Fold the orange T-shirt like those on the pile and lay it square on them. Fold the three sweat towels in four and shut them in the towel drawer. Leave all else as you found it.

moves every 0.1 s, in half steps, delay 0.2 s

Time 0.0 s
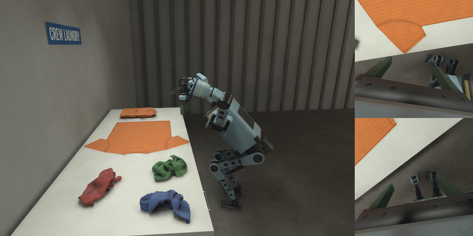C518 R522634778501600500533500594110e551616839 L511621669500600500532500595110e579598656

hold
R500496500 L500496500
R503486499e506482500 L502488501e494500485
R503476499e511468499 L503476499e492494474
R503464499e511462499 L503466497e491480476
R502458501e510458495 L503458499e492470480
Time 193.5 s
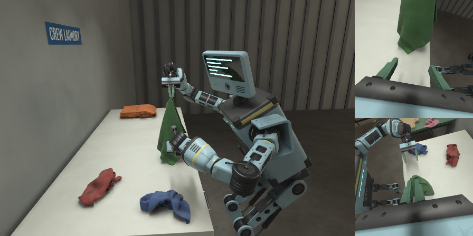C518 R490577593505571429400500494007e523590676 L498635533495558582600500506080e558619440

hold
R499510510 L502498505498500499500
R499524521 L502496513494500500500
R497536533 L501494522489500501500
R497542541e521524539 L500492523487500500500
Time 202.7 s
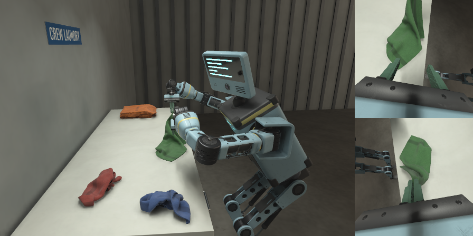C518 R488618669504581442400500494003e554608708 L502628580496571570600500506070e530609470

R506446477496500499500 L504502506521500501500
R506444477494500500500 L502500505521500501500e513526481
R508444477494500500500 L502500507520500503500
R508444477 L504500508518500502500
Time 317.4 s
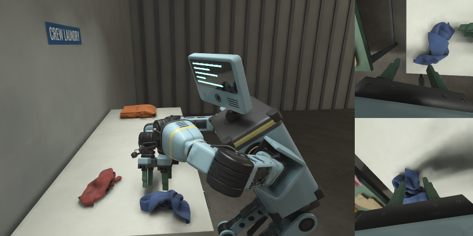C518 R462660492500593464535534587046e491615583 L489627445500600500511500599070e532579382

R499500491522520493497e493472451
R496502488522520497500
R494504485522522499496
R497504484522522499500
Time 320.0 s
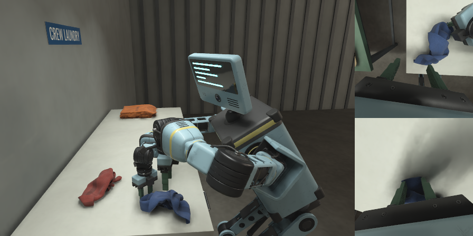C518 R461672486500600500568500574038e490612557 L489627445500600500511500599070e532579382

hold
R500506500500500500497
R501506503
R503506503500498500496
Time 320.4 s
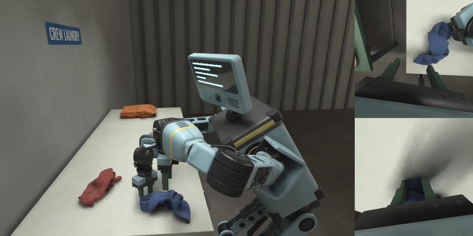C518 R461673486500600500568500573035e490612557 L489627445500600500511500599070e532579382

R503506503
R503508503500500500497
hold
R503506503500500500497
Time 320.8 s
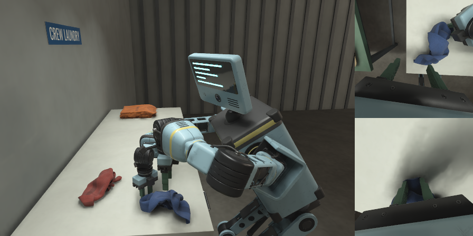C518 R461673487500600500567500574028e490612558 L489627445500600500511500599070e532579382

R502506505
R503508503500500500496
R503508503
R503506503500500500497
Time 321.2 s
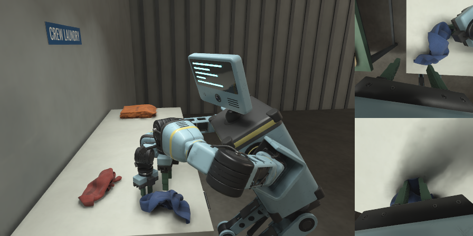C518 R462673487500600500567501574022e490612559 L489627445500600500511500599070e532579382

R504508506
R505508504503500499496
R505508504
R503508503500500500496
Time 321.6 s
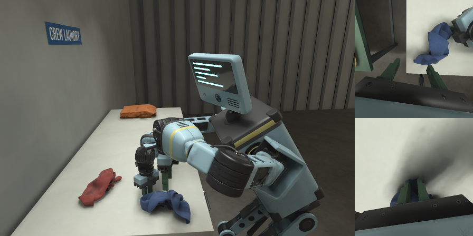C518 R462673488500600500567500574016e490612560 L489627445500600500511500599070e532579382

R502508505
R504508506500500500493
R506508508501500498493
R506508506503500499495
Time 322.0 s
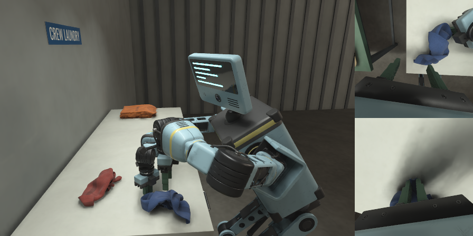C518 R463673489499600499567501574009e490612561 L489627445500600500511500599070e532579382

hold
R503508503
hold
hold
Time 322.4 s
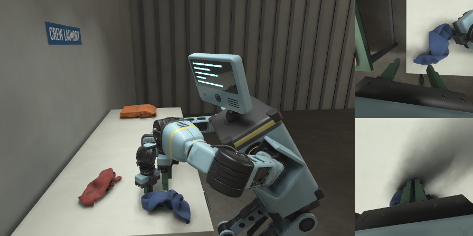C518 R463673489500600500567500574008e490612561 L489627445500600500511500599070e532579382

hold
R498488506500498500500 L497500501502502501500
R496464511500494500500 L494500500506506502500e501516492
R493440515501488498500 L491500501509510505500e500528487
R490424518501484498500 L489502501511512506500e503526486
R489424520500478500500 L489502502510514508500
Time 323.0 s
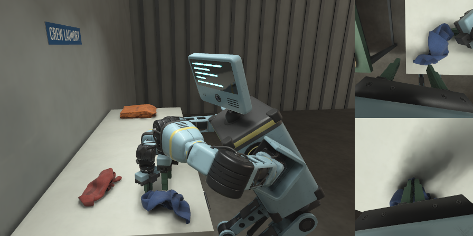C518 R463668491500600500565500576006e490608563 L488627445499600503514498599070e532582380

R490434522502470501500 L487500502509516511500
R493444521502464501500 L488500504508516513500
R493448521500464500500 L488502504506514515497
R493454521500462500500 L487502506506514515500
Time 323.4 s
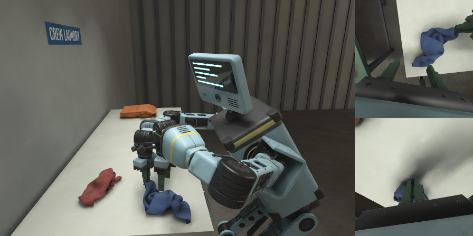C518 R461652495500600500549500587005e490601567 L486627446492599510526492596070e534586378

R494456519500462500500 L487500508506516515500
R495458521502464501500e504472512 L489500509506516515500
R495460521502464501500 L489502509506514515500
R495460521500462500500 L488502511506514515500
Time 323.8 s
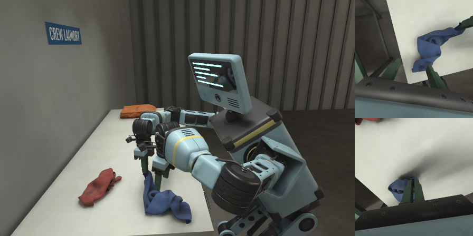C518 R459641500500600500522500598005e491596570 L483627447483597516538492592067e536588376

R495464521500462500500 L487502513506516515497
R495466521502464501500 L487500513506516513500
R495466520502464501500 L487500513506516513500
R495468520501462498500 L489502513506514515500
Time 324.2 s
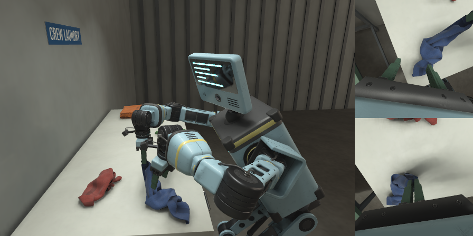C518 R458633505500600500493500600005e491592573 L480628450475594523549492587064e537590374

R495470521501462498500 L491502514506514515500
R495470521500464500500 L490500516506516515500
R495470521500462500500e506480513 L489500515506516515497
R495474521502462501500e510470514 L491502514506514515500
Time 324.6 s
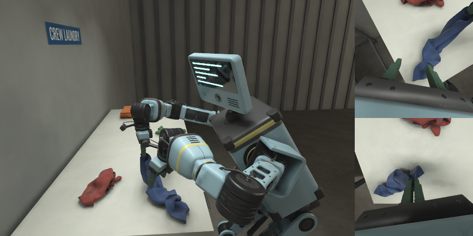C518 R457626509500600500465500594005e492590575 L478628453468590530560495580064e538592373

R495474521502464501500e511468512 L491502514507514515497
R495472521500464500500 L493500515508516513500
R493472521500462500500e506484513 L492502516508514513500e510506495
R492474523502462501500e507486511 L492502516511510512500
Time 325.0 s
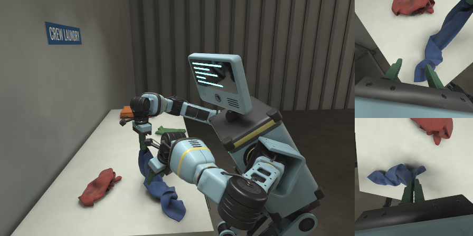C518 R456620514500600500440500580005e494584578 L476628456462584538569498573060e539595372

R494476523502462501500e507486511 L492500516513508511500
R495476521500464500500e511476512 L494500517515508511497
R493474521500464500500e511474510 L494500519517506512500
R493476521500462500500e508484509 L494502519517506512500
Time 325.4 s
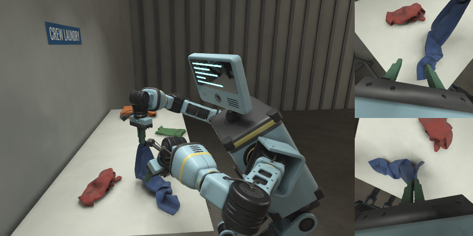C518 R455614519500600500420500560005e496580581 L474629460458577548575499567057e541598370

R493478521502462501500 L494502519517506512500
R493476521502464501500 L493502521518506510500
R493476521500464500500 L495502521518506510500
R492478523500462500500e506490508 L495502521515508511500
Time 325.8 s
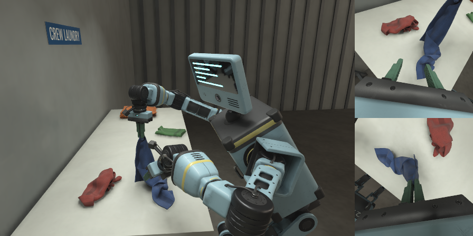C518 R454609524500600500406500535005e497578582 L473629464454566560578497563057e542601369

R494478523502462501500e512478508 L495502521515508511497
R493478521502462501500e511480506 L495502521517506512500
R493480521500464500500e506490506 L495502521517506512500
R492480523500464500500 L494502523518506510500
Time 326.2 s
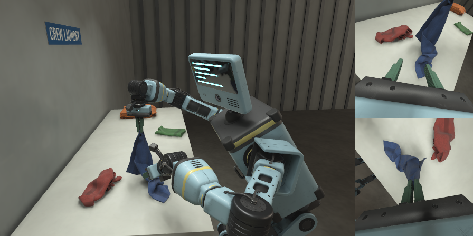C518 R452604529499600500400499507005e499575584 L471629469453554570581497558057e542605369

R492480523500462500500 L495504526516506510500
R493480521500462500500 L496504524515506511496
R493482521502464501500 L496504524517508512500
R492484523502464501500 L496502524517508512500
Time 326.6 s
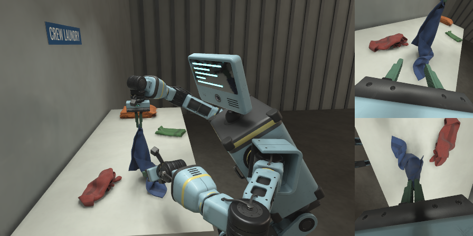C518 R450599533500600500402500478005e499574585 L470630475452541578584497554053e541609369

R492484523500462500500 L496502524516506510500
R492486523500462500500 L497504527516506510500
R492486523502464501500e505490504 L497504527517506512497
R493486521502464501500e509480503 L497504527517506512500
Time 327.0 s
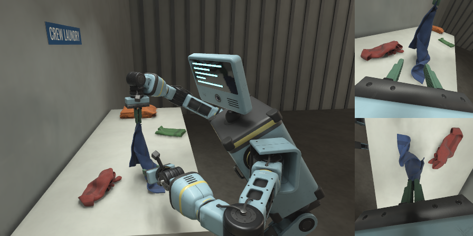C518 R449596538500600500413499451005e500574586 L469631480454527585587497549053e538614371

R493488521500464500500e509484505 L499504527515506511500
R494492517500470500500e505492504 L499504521512504508500
R496494511500480500500 L498502512509504505500
R498496506500490500500 L499500504505502504500
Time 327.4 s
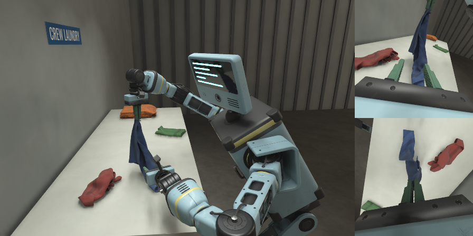C518 R447593543500600500429500430005e502571587 L469632486456512589590500544050e536623373

hold
L501498503
hold
hold
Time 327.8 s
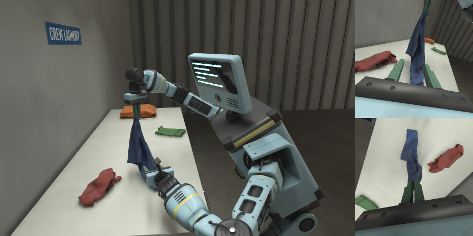C518 R447592544500600500434499425005e502571587 L469632487457509590590500543050e536627374

hold
hold
hold
hold
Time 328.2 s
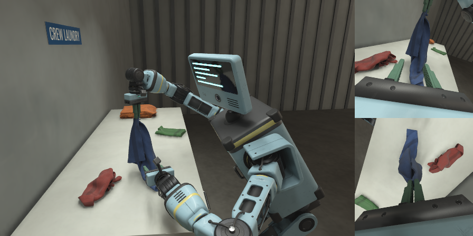C518 R447592544500600500434499425005e502571587 L469632487457509590590500543050e536627374

hold
hold
hold
hold
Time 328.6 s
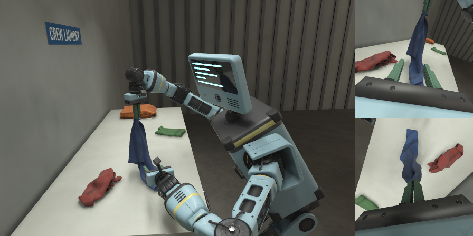C518 R447592544500600500434499425005e502571587 L469632487457509590590500543050e536627374

hold
hold
hold
hold
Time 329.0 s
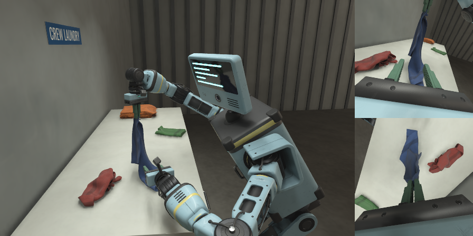C518 R447592544500600500434499425005e502571587 L469632487457509590590500543050e536627374

hold
hold
hold
hold
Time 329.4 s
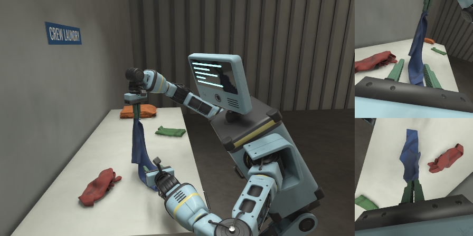C518 R447592544500600500434499425005e502571587 L469632487457509590590500543050e536627374

hold
hold
hold
hold
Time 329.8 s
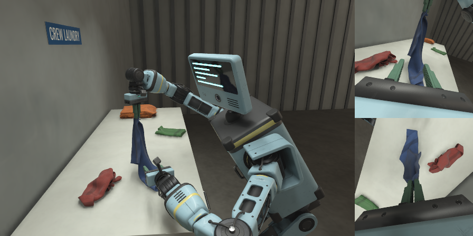C518 R447592544500600500434499425005e502571587 L469632487457509590590500543050e536627374

hold
L491506514500502500497
L480514529500502500494
L470520545501502498500e456510536
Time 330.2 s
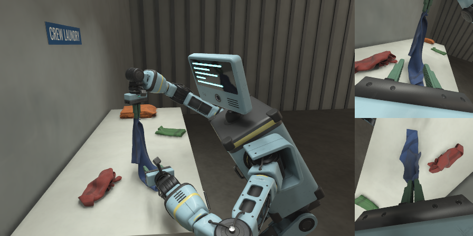C518 R447592544499600500434499425005e502571587 L468632488457509590590500543048e535628375

L463522553500504500497e451518545
L462526557500504500500
L459526558500504500496
L459524558500504500500
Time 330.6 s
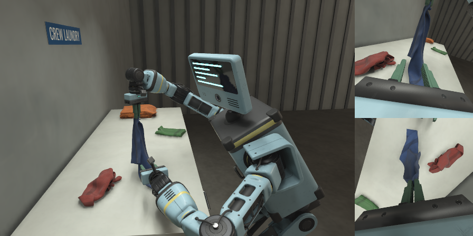C518 R447592544500600500434499425005e502571587 L460637499460509591592500540041e525633385

L462526555500504500500
L471522543
L480514529500502500500
L489506513
